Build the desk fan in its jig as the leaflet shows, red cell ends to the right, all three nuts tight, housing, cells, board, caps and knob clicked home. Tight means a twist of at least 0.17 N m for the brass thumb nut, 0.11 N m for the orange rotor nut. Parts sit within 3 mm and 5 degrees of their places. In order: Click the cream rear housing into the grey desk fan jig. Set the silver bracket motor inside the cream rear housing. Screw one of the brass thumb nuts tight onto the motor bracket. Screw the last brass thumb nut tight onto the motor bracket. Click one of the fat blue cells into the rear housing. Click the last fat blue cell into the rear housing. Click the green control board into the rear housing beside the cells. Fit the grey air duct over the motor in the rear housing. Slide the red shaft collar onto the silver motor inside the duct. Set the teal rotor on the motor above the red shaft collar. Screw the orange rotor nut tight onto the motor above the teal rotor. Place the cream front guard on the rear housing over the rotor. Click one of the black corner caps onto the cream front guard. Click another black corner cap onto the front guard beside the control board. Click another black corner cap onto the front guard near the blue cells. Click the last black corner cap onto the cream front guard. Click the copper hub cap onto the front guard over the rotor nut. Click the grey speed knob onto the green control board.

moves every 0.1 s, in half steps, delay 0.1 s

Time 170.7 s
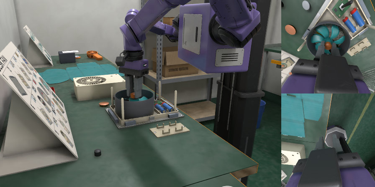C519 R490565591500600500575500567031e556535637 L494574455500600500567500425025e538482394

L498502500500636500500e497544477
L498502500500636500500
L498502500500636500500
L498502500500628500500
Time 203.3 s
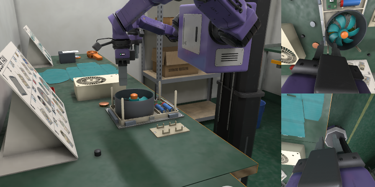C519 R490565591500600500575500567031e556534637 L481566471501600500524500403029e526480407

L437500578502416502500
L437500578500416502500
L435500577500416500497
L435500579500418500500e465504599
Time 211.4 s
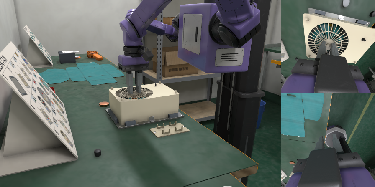C519 R490565591500600500575500567031e556535637 L494569454500600500593500537020e541470400

L484462533500500500503
L470476559500500500505e463488545
L457496582e437496568
L447514599e422506583
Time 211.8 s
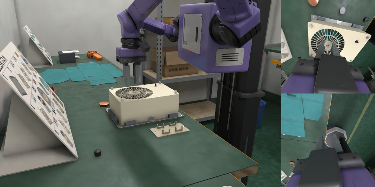C519 R490565591500600500575500567031e556534637 L490564463500600500593500537025e537468407

L445528604e417516592
L445538604500500500503e419526592
L448548601e425536594
L449556597e430544591
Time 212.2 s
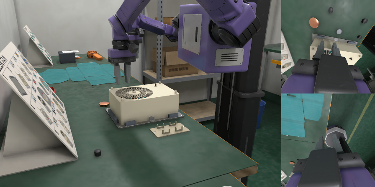C519 R490565591500600500575500567031e556534637 L480569481501600499593500537028e523472423

L452562594e439552587
L458558583
L467548564
L478530540502500502503
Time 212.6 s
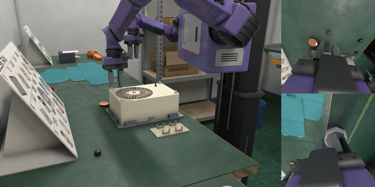C519 R490565591500600500575500567031e556535637 L473579495501600499593499538028e513480437

hold
L497506505
hold
hold
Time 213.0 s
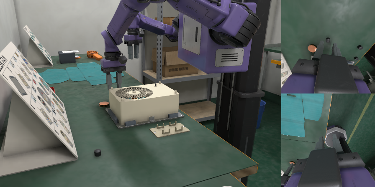C519 R490565591500600500575500567031e556535637 L471581498500600500593500538031e512482440

hold
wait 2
L500516498
L500532498
L500542498
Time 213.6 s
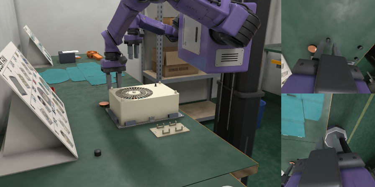C519 R490565591500600500575500567031e556535637 L471583498500600500593500538031e512483440

L500540500
L500534500
L500526500
L500516500
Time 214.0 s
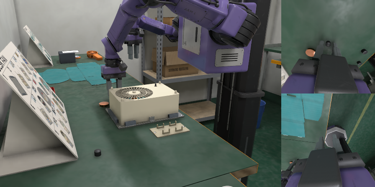C519 R490565591500600500575500567031e556535637 L471589498500600500593500538031e510486441

hold
hold
L500500500500500500469
hold
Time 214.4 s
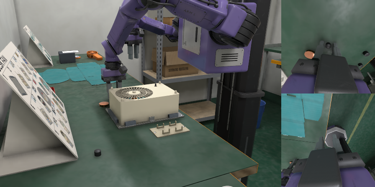C519 R490565591500600500575500567031e556535637 L471591498500600500593500538028e510487442

hold
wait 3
L500482498
L500464490e509482479
L501440469
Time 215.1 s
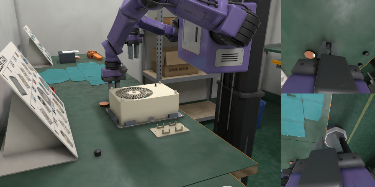C519 R490565591500600500575500567031e556535637 L471590498500600500593500538016e510486442

L504430446
L505424423
L506424413
L505426407e550462417
